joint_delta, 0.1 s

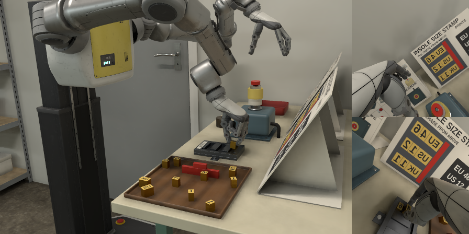R joints 99 24 -109 98 -121 59 -70, 555 30 47, -8 -1 -100, 100 0 -8, 4, tips 16 37 134, 17 66 136, 7 49 68, -11 47 60. L joints 48 64 -26 131 58 -99 61, 592 284 304, 0 0 -100, -100 0 0, 104, tips 9 10 133, 25 -112 135, 6 -113 135, -11 -113 131. Torso joints 700. Base. Camera 902 -974 435, -46 84 -28, 88 47 -4

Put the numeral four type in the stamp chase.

R497498500496501497497496t500513496i502486496m500500500r500499500 L500500501500500500500500 B500500500
